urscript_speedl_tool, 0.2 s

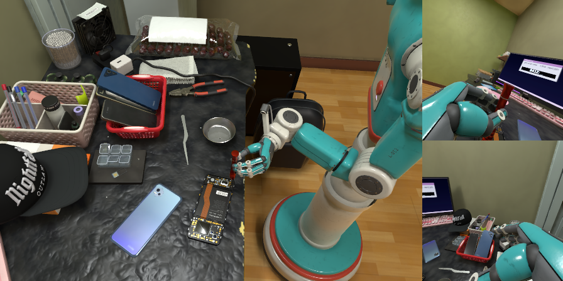R 66 288 688, -17 61 -77, -98 -5 17, 63, tips 10 -8 81, 14 69 82, 3 70 83, -8 70 80, -19 69 68. L 59 533 349, -96 11 -27, -24 26 94, 6, tips 13 -26 81, 13 -43 84, 2 -41 84, -8 -38 80, -14 -26 40. Camera 632, 2 80 60, 100 -2 0

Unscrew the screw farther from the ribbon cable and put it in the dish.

speedl(in_tool([0.000, 0.000, 0.000, 0.00, 0.00, 0.00]), a=5) # right
rq_move(0) # right
set_thumb([0.000, 0.000, 0.000]) # right
set_index([0.000, 0.000, 0.000]) # right
set_middle([0.000, 0.000, 0.000]) # right
set_ring([0.000, 0.000, 0.000]) # right
set_little([0.000, 0.000, 0.000]) # right
speedl(in_tool([0.019, -0.011, -0.007, -0.56, 0.19, 0.07]), a=5) # left
rq_move(255) # left
set_thumb([0.000, 0.000, 0.000]) # left
set_index([0.000, 0.000, 0.000]) # left
set_middle([0.000, 0.000, 0.000]) # left
set_ring([0.000, 0.000, 0.000]) # left
set_little([0.000, 0.000, 0.000]) # left
